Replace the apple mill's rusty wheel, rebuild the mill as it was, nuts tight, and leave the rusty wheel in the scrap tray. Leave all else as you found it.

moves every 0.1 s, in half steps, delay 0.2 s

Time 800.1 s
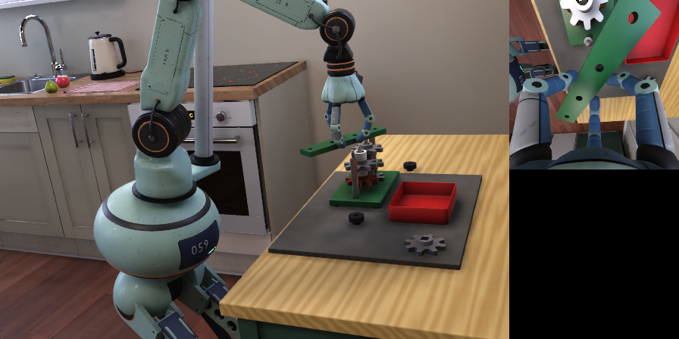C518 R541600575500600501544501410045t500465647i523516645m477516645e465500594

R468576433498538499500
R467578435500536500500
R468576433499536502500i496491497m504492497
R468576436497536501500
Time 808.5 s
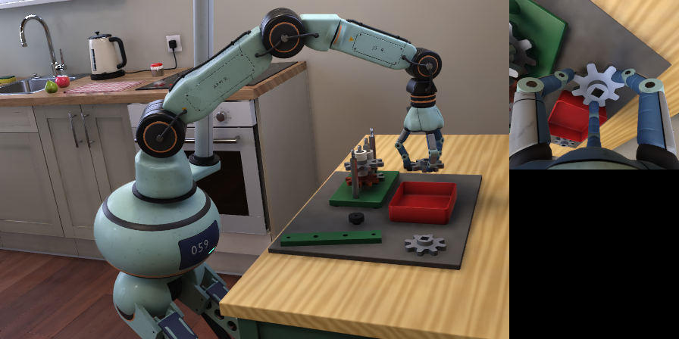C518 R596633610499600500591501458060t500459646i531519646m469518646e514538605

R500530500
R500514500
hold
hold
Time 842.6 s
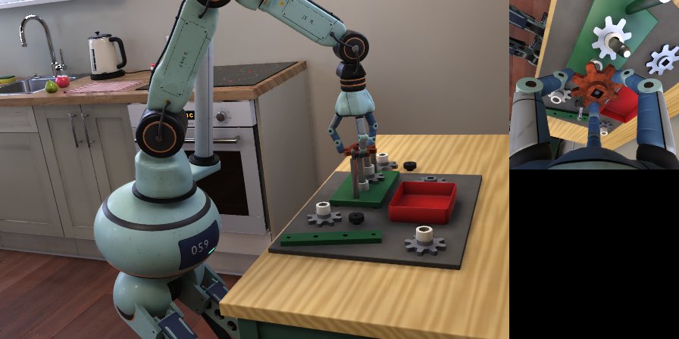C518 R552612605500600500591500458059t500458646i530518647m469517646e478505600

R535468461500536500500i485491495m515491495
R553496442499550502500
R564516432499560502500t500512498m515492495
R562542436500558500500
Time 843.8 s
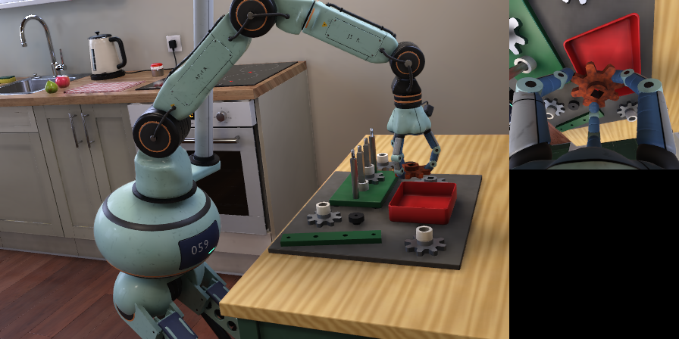C518 R579623576500600500525500403059t500458646i530517646m469517646e501524590

hold
hold
R500510500
R501520498
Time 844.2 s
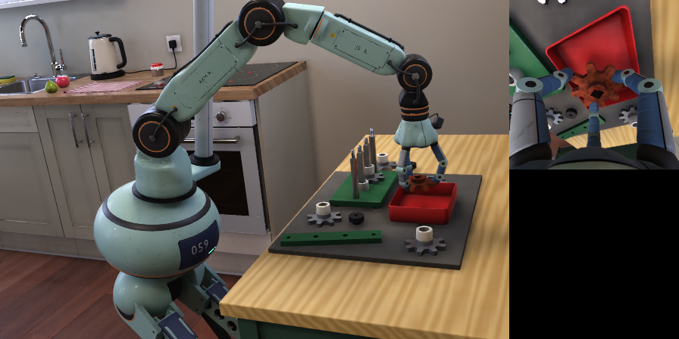C518 R581628574499600500519500402059t500458646i530517646m469517646e504528589

R502534497
R503544499
R500544500
R500538500
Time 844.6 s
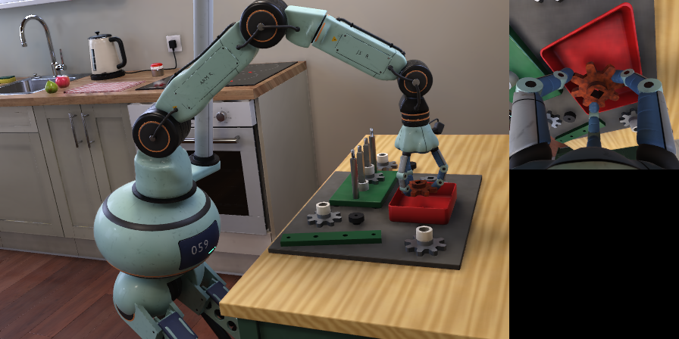C518 R581633574499600500519500402059t500458646i530517646m469517646e505530588

R500526500
R500516500
R500506500
hold
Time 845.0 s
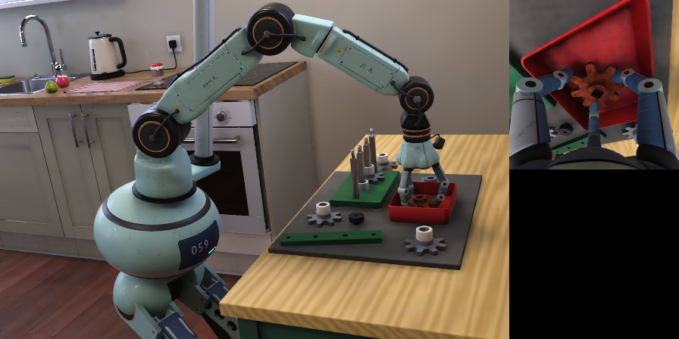C518 R581641573499600500519500402059t500458646i530517646m469517646e508534588

hold
R500502500t500506499i493496498m507496498
R500502500500500500500t500501500i500500501m501500500
Rt500498500i502501500m498501500
Rt500496500i504502500m497502500
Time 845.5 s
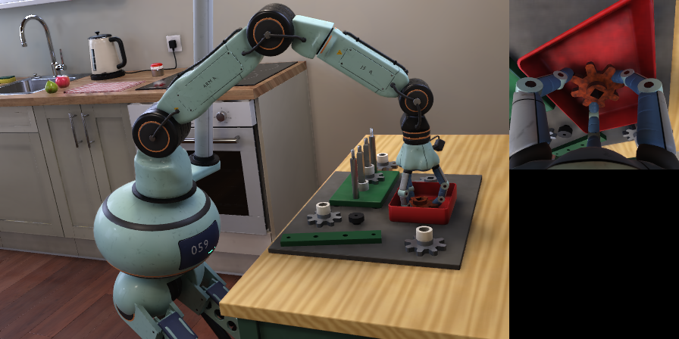C518 R581642573500600500519500402060t500457646i530517646m469517646e508534588

Rm497502500
hold
Rt500502500i502502500m498502500
R500502500i502502500m498502500
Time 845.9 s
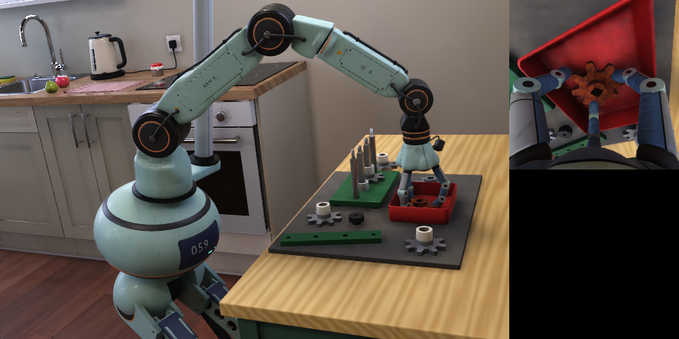C518 R581642574500600500519500402066t500453647i533519646m467519646e508534588

R500496500i502502500
R500484500i502502501
R500466500i501500501
R500446500i503502500m497501500
R496438485500492500500i503501500
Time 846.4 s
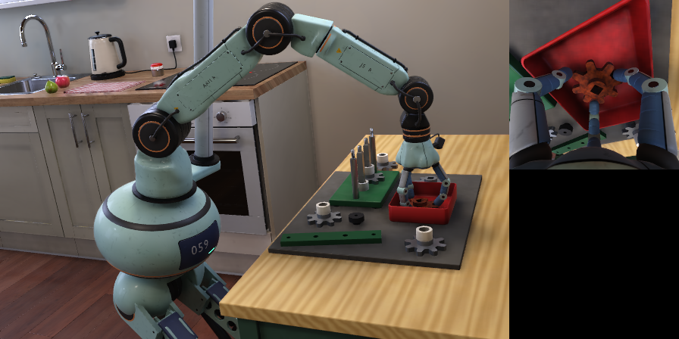C518 R581640573500600500519500402068t500455647i535521647m465520646e508533588

R490444457500478500500
R484464430500466500500
R479484412500456500500
R477496401500452500500
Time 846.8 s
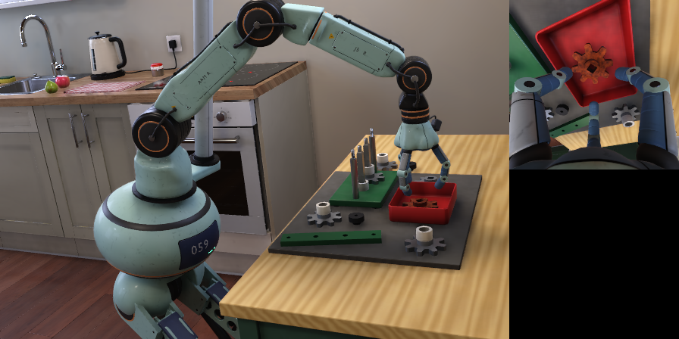C518 R580628568500600500530500404072t500456647i538522647m462521646e503528587

R476500398500450500500m499501501
R475500400500450500500
R475502400499448502500
R479512409497452501500
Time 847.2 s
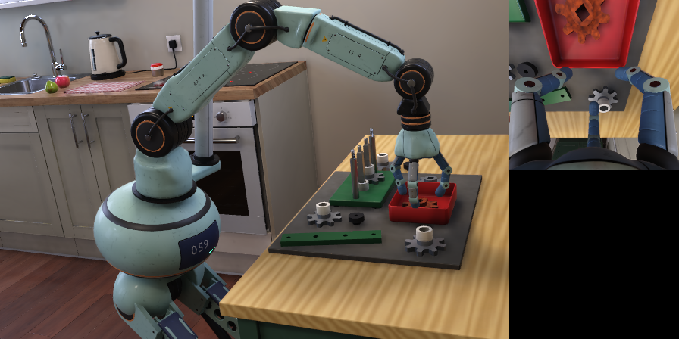C518 R574627546500600501561500421073t500456647i538522647m462522647e501529578

R483530421498460499500
R489540445500472500500
R497540476
R501532496
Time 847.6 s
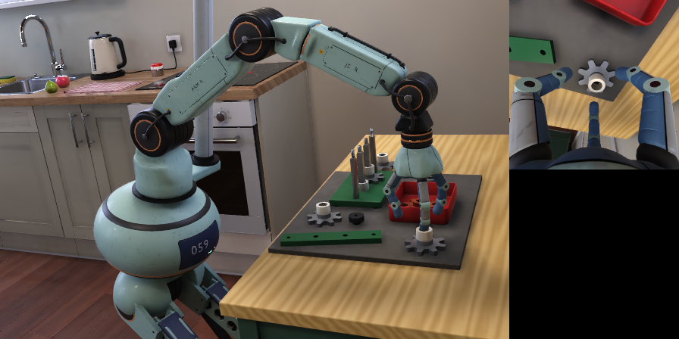C518 R569631528500600501584500445073t500456647i538522647m461522647e500534569

R499522502
R499512502
hold
hold
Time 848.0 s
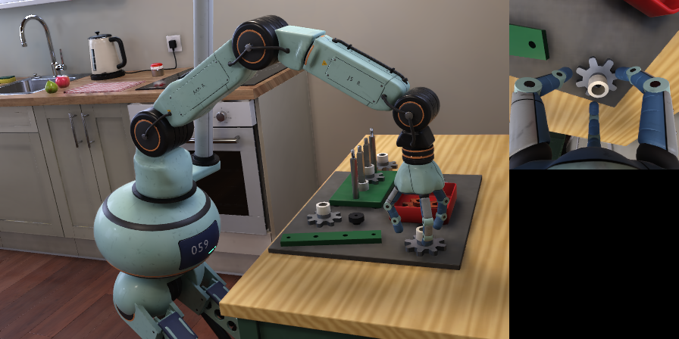C518 R569637526500600500585501447073t500456647i538522647m461522647e502538567

hold
R500514500t500495500i505503500m496503500
R500526500
R500530500
R500522500
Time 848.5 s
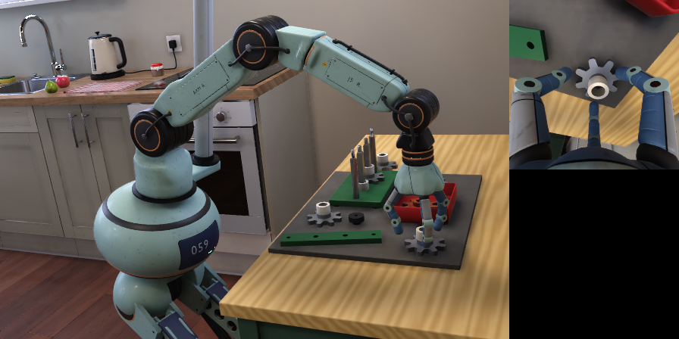C518 R569638526500600500585500447075t500455647i539522647m461523647e502539567

R500512500
R500504500
Rm499500500
R500504500500500500500
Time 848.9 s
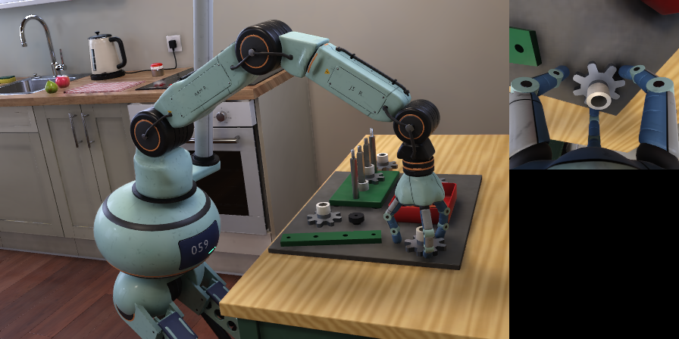C518 R569643526500600500585500447082t500451647i543524647m458525647e503541566

hold
Rt500505500i495498500m504498500
hold
Rt500505500
Rt500505500m504498500
R499502502t500505500i495498500m504498500
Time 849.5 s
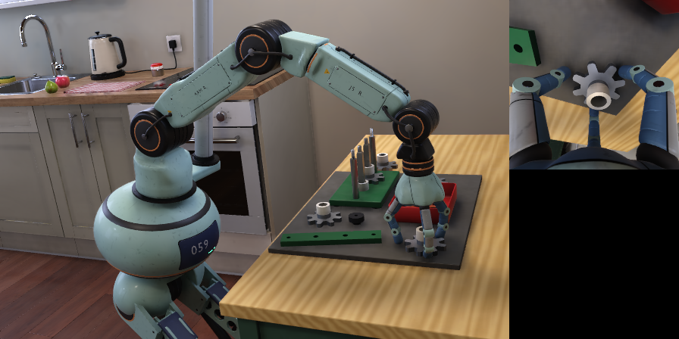C518 R569643526500600500585500447079t500454647i542524647m458524647e503540566

Rt500505500
Rt500505500i496497500m499500500
Rt500505500i496497500m499500500
Rt500499500i500499500
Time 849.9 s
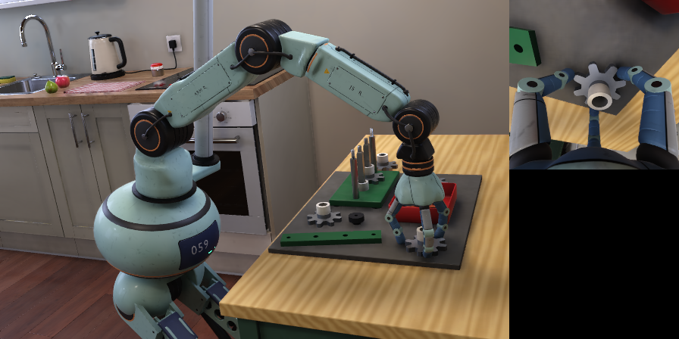C518 R569643526500600500585500447073t500460647i539523647m460523647e503540566

Rt500504499i494496499m507496499
Rt500508498i489493498m512493498
Rt500512497i485491497m516491497
R500500500t500512497m512492498
R500486500t500515496i489490497m509491498
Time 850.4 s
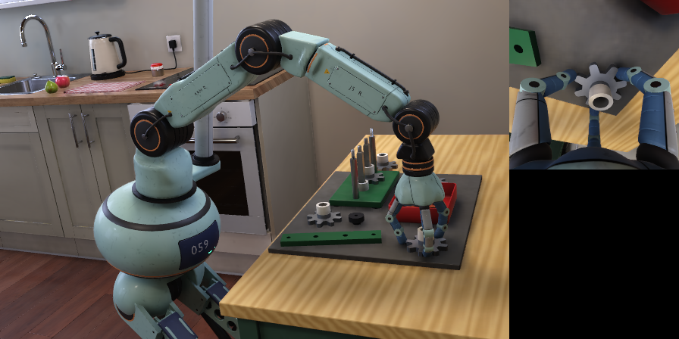C518 R569643526500600500585500447067t500462647i537522646m463522646e503540566

R499468504i492490497m506491498
R493446524t500514497
R488432547500498500500i493489498m505490498
R486426568500496500500
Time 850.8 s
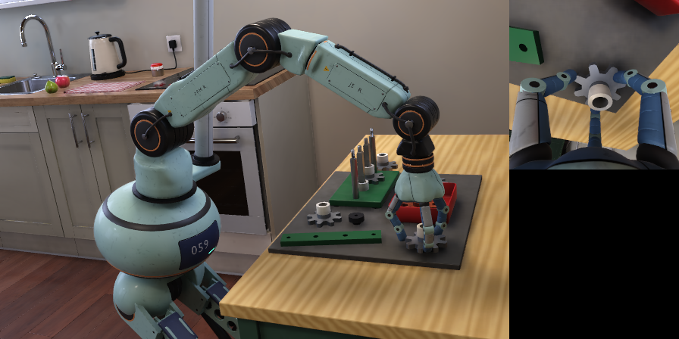C518 R569640527500600500585500447061t500462646i532522646m468521646e502539567

R482430582500496500500i494488497m505490498
R479436587500496500500
R479436587502496501500
R480436588502496501500i495488498m504490498
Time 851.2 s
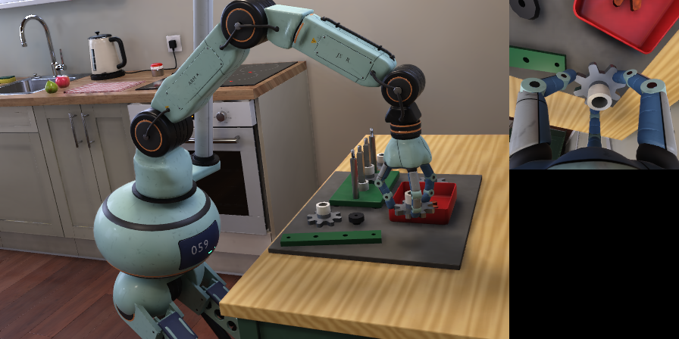C518 R566625540500600499586500449061t500462647i532521646m467520646e496525575

R480436588502496501500
R479434589502496501500
R480438588502496501500
R480446592502496501500t500515496i496488498m503490499
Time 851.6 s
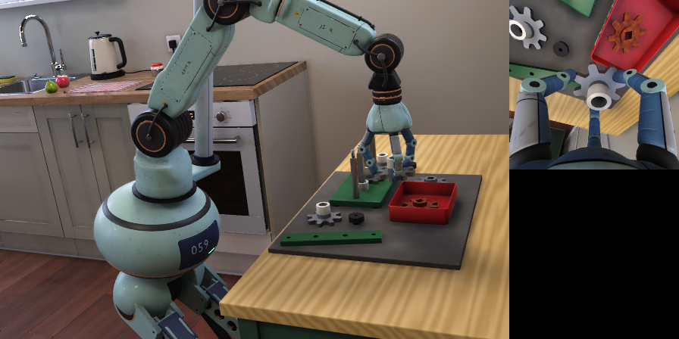C518 R562612559500600500588499452061t500461647i532520646m467520646e487513585

R477458595502494501500
R476474602500494500500
R476492604500496500500
R479508601502496501500i496489498m502490498
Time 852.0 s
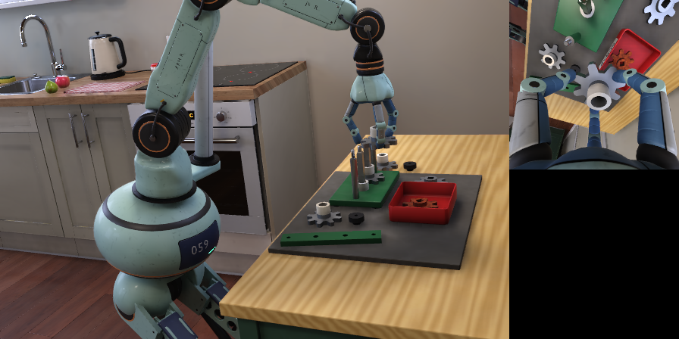C518 R558600579500600500589500455061t500461647i532520646m467520646e477506593

R479518589502496501500
R486526558
R495528526
R500520507
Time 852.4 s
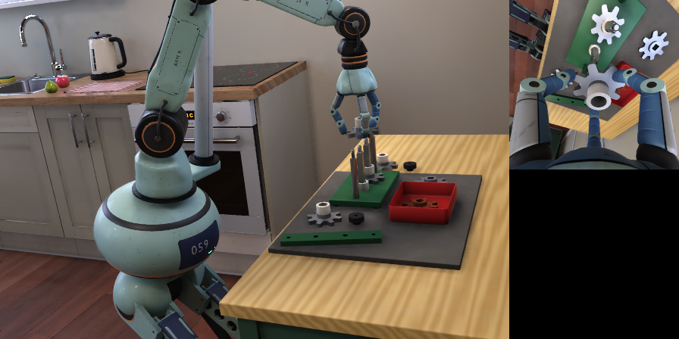C518 R553601601500600499591500458061t500461647i532520646m467519646e473503599

hold
hold
hold
R497512501
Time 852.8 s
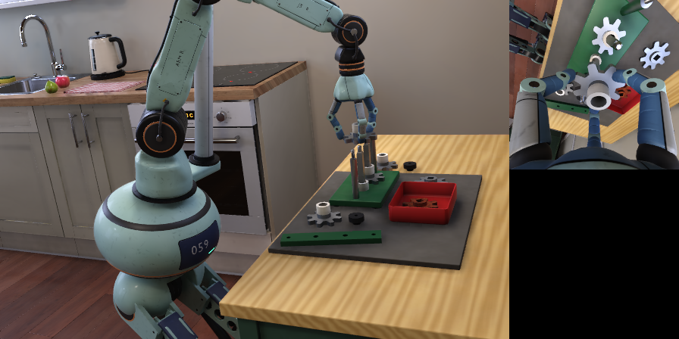C518 R552605604500600500591500458061t500461647i532520646m467519646e475503600

R496524502500498500500
R497532501
R500534500
R500530500
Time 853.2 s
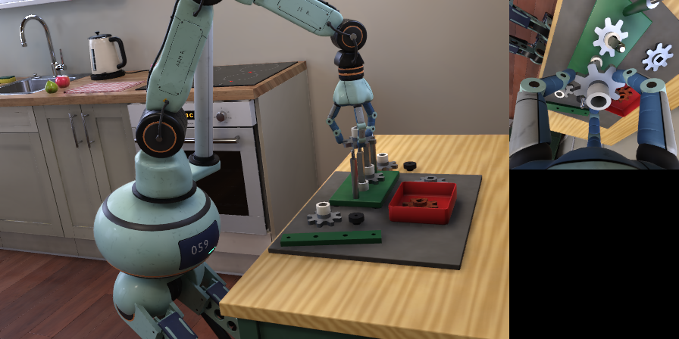C518 R552608605500600500591500459061t500461647i532520646m467519646e475503600

R500524500
R500528500
R500536500
R500546500
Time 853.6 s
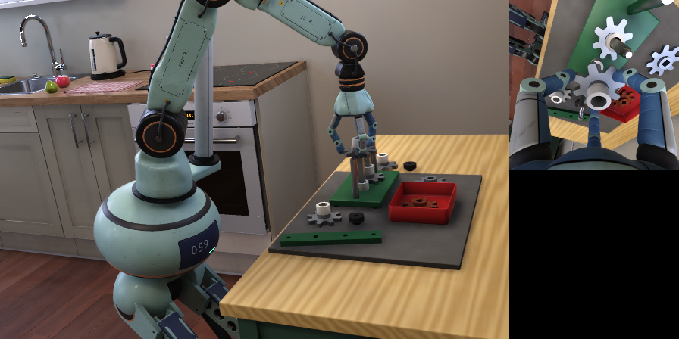C518 R552615605500600500591500459061t500461647i532520646m467519646e478505600

R498552499
R500554500
R500552500
R500538500
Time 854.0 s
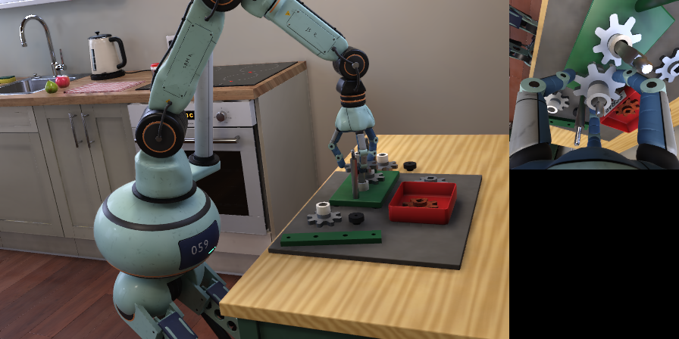C518 R552625605500600500591500459061t500461647i532520646m467519646e483508600

R500524500
R500512500
hold
hold
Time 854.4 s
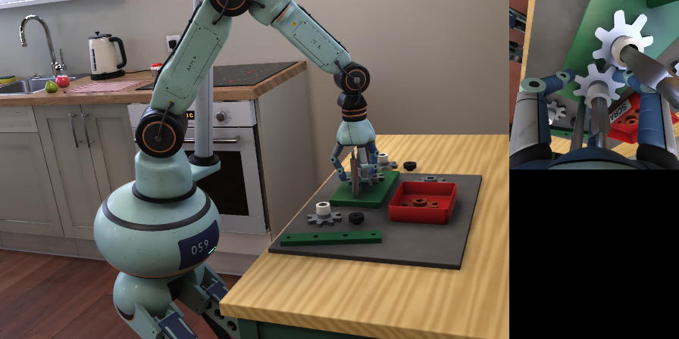C518 R552633605500600500591500459061t500461647i532519646m467519646e488511600

R500502500500502500500t500508498i498495499m501496499
Rt500499500i499500500m500500501
R500502500500502500500t500498500i502501500m498501500
R499498502t500496500i504502500m496502500
R499488502t500491500i510505500m490505500
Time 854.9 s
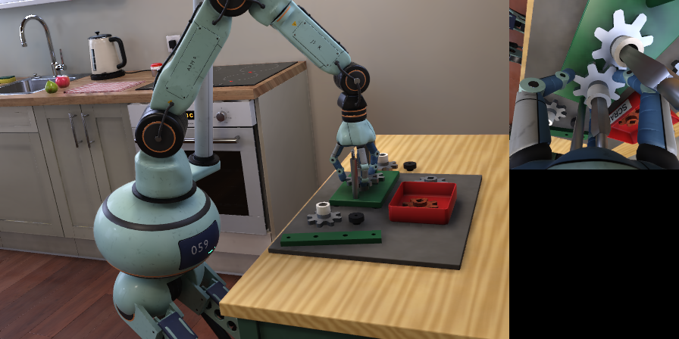C518 R552633605500600500591500458062t500459647i532520646m467520646e488511599

R500474500t500491499i510505500m490505500
R500452500t500495499i507503500m494503500
R500434500500498500500m498501500
R500426500t500501500
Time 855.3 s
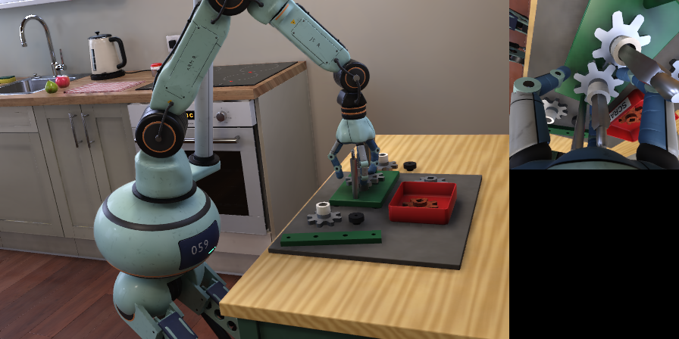C518 R552630605500600500590500457080t500451647i540524646m459524646e486510600

R498426499
R500424500
R501426506
R513438528
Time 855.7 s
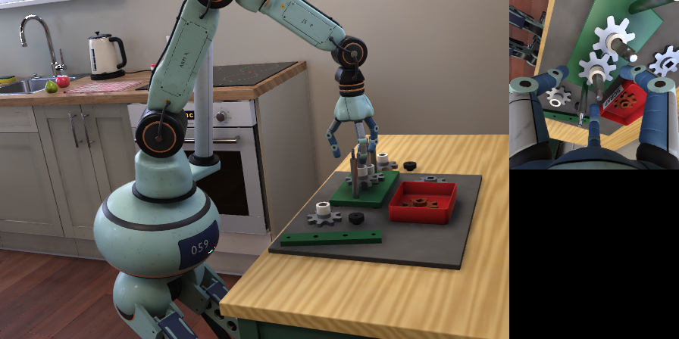C518 R552615605500600500591500458084t500450646i543525646m457525646e478505600

R523452556
R533474580
R539492593
R540500596
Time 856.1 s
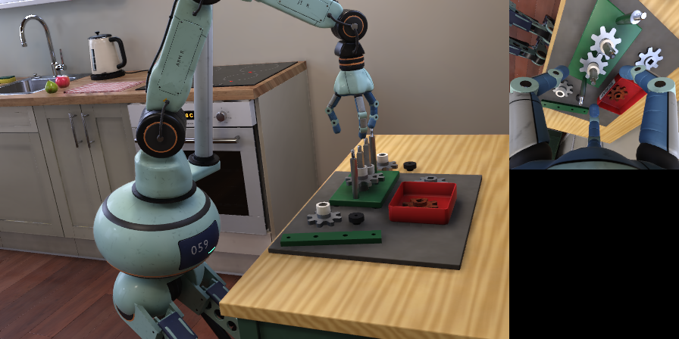C518 R554601611500600500591500458083t500450646i543525646m457525646e475503601

R540500596
R541500597
R541504594
R537524589
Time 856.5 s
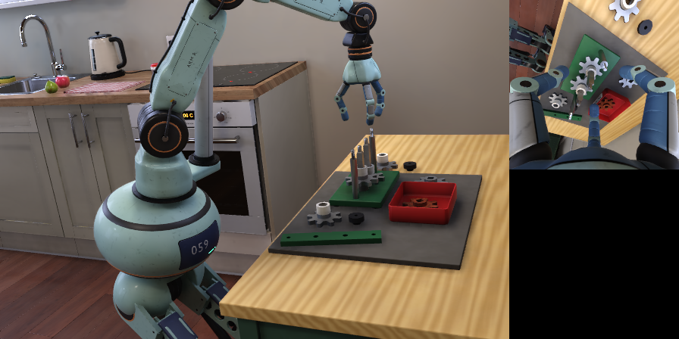C518 R563600631500600499591500458083t500450646i543525646m457525646e484508609

R532548579
R527572561
R521588548
R518592541
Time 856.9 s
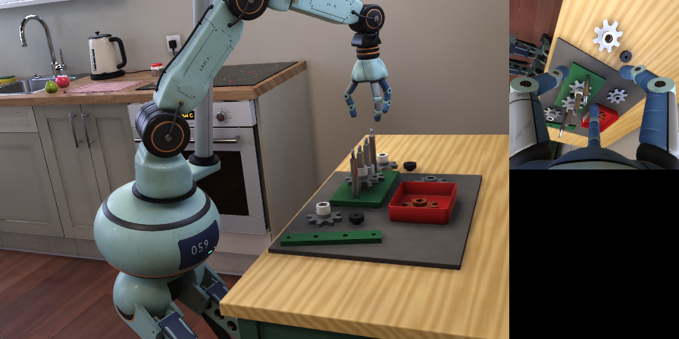C518 R571605650500600499591500458083t500450646i543525646m457525646e495516619

R515592539
R512590529
R508584517
R504564508
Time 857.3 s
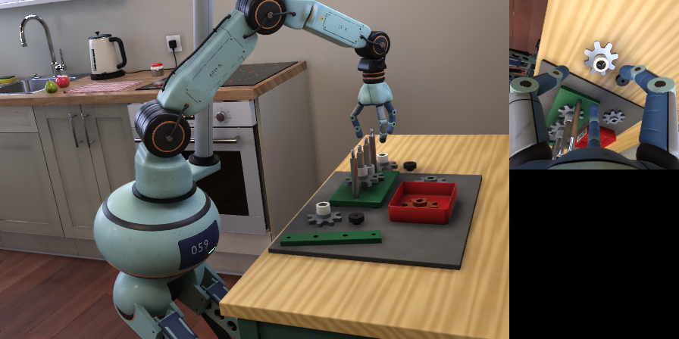C518 R576625660500600499591500458083t500451646i543525646m457525646e504527626

R502540501
R498520499
hold
hold
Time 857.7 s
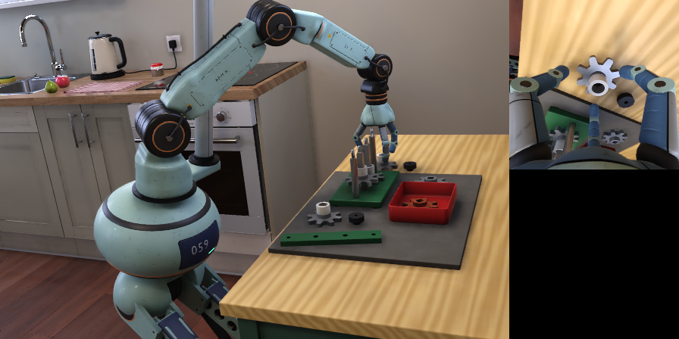C518 R577639663500600500591500458083t500451646i543525646m457525646e509534629

hold
R502516501
R502530501
R502532501
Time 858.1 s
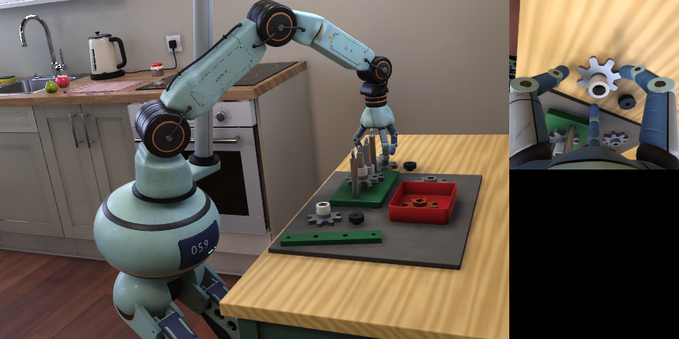C518 R577640663500600500591500458083t500451646i543525646m457525646e509534629

R500524500
R500512500
hold
hold
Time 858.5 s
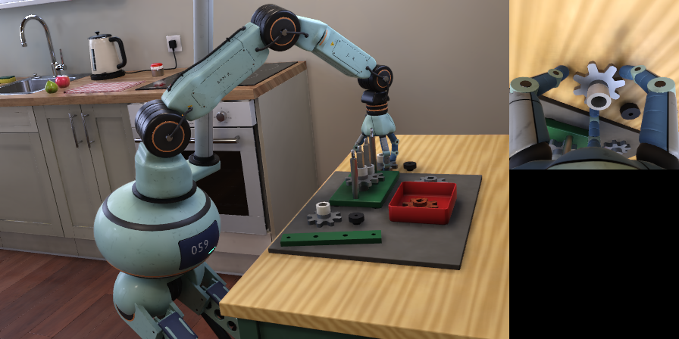C518 R577646663500600500591500458083t500451646i543525646m457525646e510537630

hold
Rt500505500i496497500m504497500
hold
Rt500505500i496497500
Rt500505500i496498500m504498500
Rt500505500i496498500m504498500
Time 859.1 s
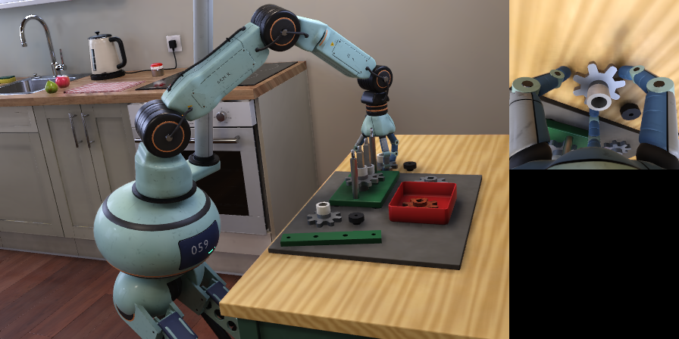C518 R577646663500600500591500458078t500454646i541523646m459524646e510537630

Rt500505500i496498500m504498500
Rt500505500i496498500m504498500
Rt500499500i496498500m504498500
Rt500501500i500500501m500500501
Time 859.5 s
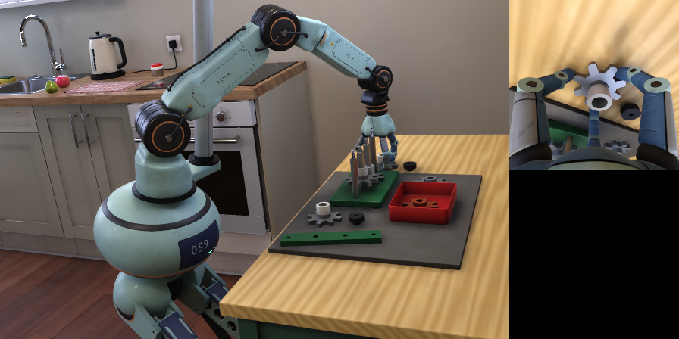C518 R577646663500600500591500458069t500459647i538522646m462522646e510537630

Rt500505499i495497499m505497499
Rt500511498i490494498m510494498
Rt500513497i486491497m514491497
R500498500i489491497m511492497
R500478500t500514496i490490497m509491497
R500454500i491490497
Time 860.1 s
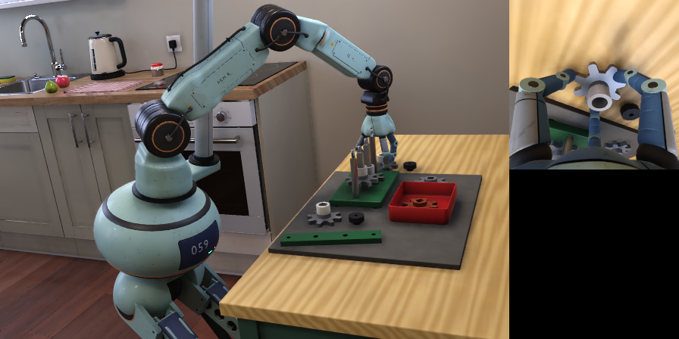C518 R577646663500600500591500458061t500461646i532521646m468521646e511537630

R497430493t500513497m508491497
R494418484
R492410476i492489497m508490497
R488406471
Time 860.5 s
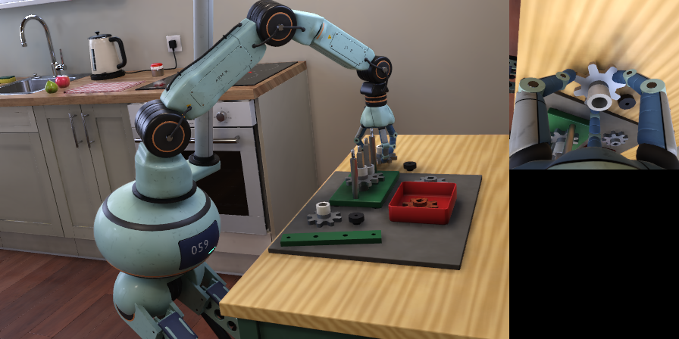C518 R576637662500600500591500458060t500461646i532520646m469520646e508532628

R486404467i492489497m507489498
R485406464
R485406461
R482416455
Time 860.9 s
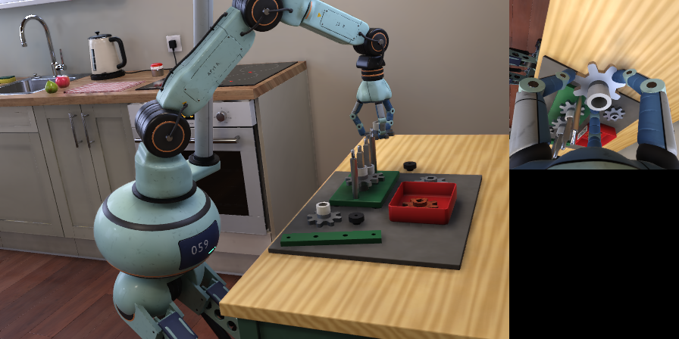C518 R574617656500600500591500458060t500461647i532520646m469520646e500522623

R474442435i493489497m506490497
R467470416
R465488407
R464498406i494489498m505490498
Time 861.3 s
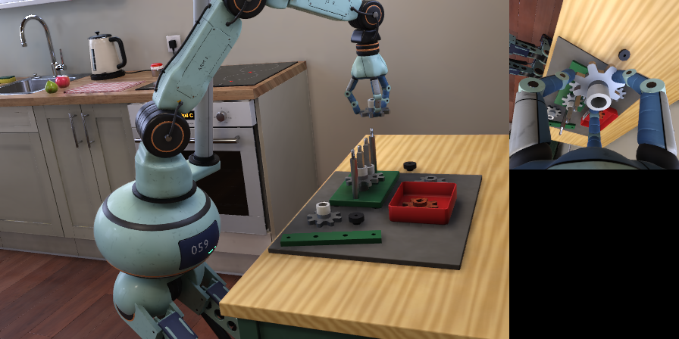C518 R570600645500600500591500458060t500460647i532519646m468519646e491513616

R467510413
R470520425
R480526453
R492526480
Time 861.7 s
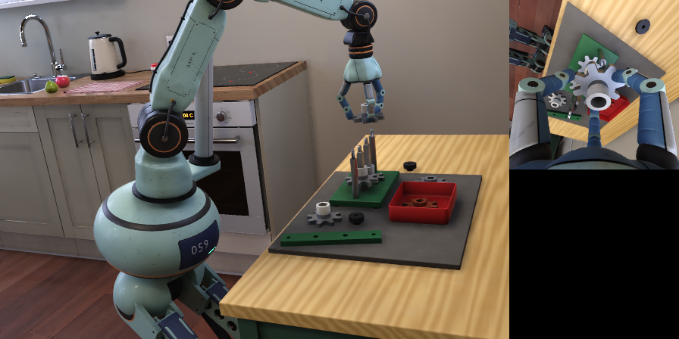C518 R562600626500600500591500458060t500460647i532519646m468519646e482507606

R499518494
Rt500515497i495489498m504489498
hold
hold
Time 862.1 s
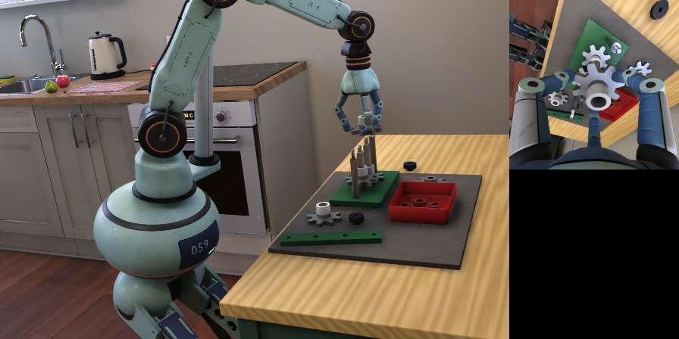C518 R559605619500600500591500458060t500460647i532519646m468519646e481506604

R499512502
R499526502
R498534499
R500534500
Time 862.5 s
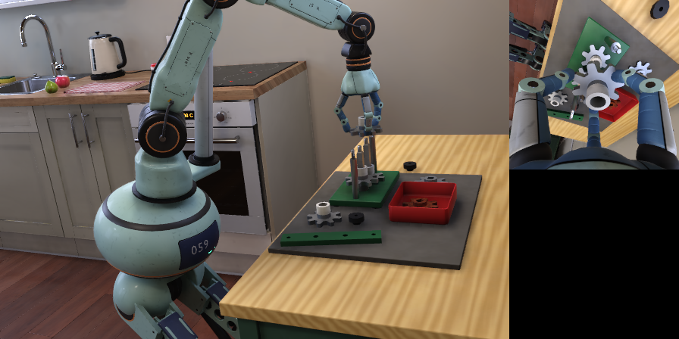C518 R559606619500600500591500458060t500459647i532518646m468518646e481506604

R500530500
R500524500
R498530499
R500540500
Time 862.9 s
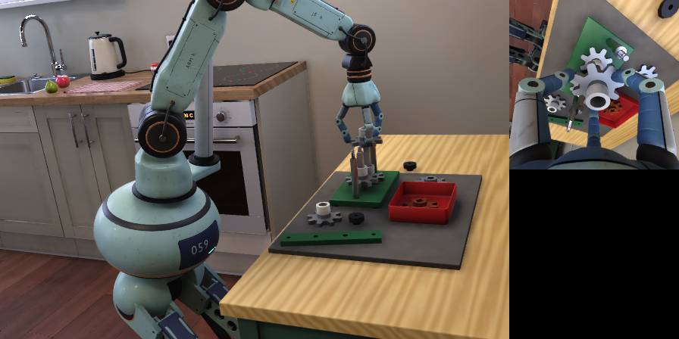C518 R559613619500600500591500458060t500459647i532518646m468518646e484508605

R500548500
R500550500
R500542500
R500528500
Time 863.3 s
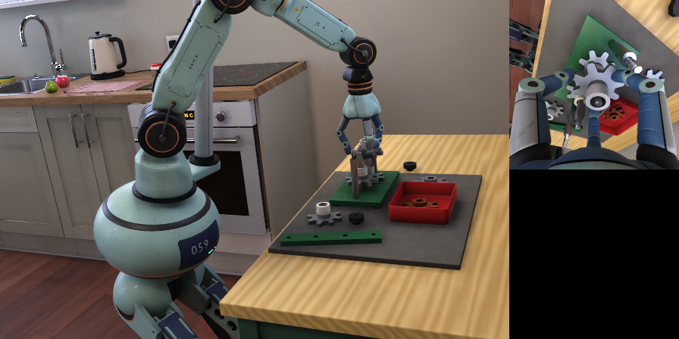C518 R559622619500600500591500458060t500459647i532518646m468518646e488510605

R500512500
hold
hold
R500502500t500512497i495494498m504494498
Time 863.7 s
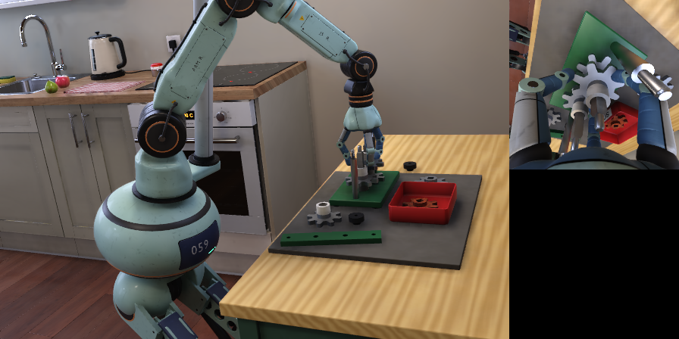C518 R559628619500600500591500458060t500459647i532518646m468518646e491513605

R500502500500502500500t500504499i499497499m501498499
Rt500499500i501500500m499500500
R500498500t500497500i503501500m497501500
R499484502t500495500i505502500m495502500
R499466502t500490499i512506500m489506500
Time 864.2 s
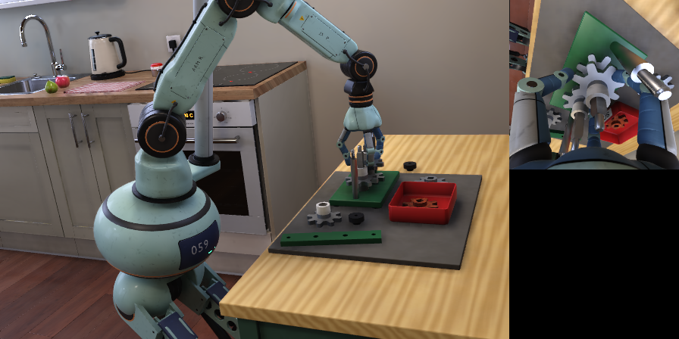C518 R559628619500600500590500457063t500457647i532519646m467519646e491513605

R500444500500498500500t500494500m491506501
R500424500i506504500m494504501
R500414500t500501500
R498418496
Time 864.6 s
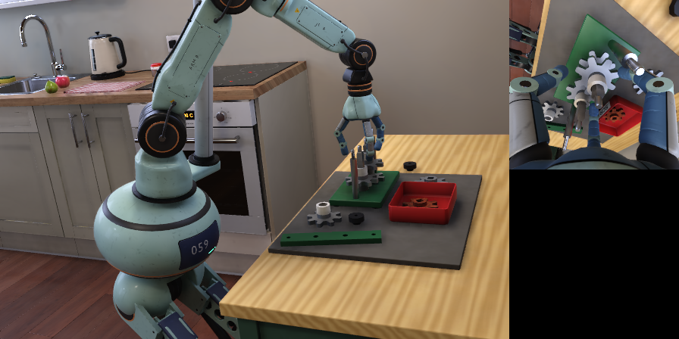C518 R559619619500600500591500458083t500449647i543524646m458524646e487510605

R482432476
R465450455
R451472436
R442490425
